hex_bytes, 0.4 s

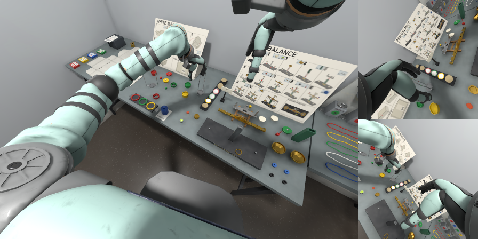R 156 168 254, -1 100 -1, 31 1 95, 81, tips 13 -10 103, 18 89 104, 3 90 105. L 69 372 480, 0 100 1, -87 0 -50, 53, tips 12 -7 105, 18 -72 106, 4 -72 105. Base. Head 17 52. Camera 596, -3 84 54, 100 4 0

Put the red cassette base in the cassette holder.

8168168038008008000008008008008008008008008008007E780180C80080080057D800800800800800800800800800A10B3B7FA800800
